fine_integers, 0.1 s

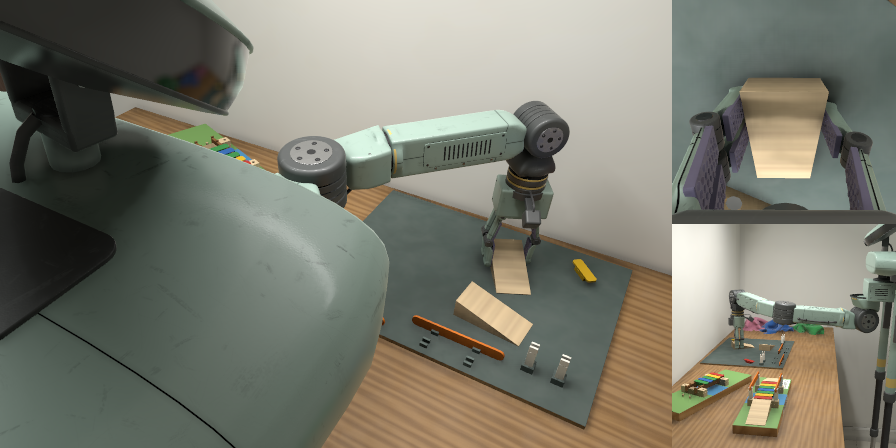R 839 -152 31, 0 0 -100, 44 -90 0, 58. Base. Camera -31 -273 693, 71 38 -60, 49 -87 2
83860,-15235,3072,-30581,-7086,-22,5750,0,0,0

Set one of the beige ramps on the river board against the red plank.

83860,-15235,3422,-30571,-7108,-9,4790,0,-26,-2
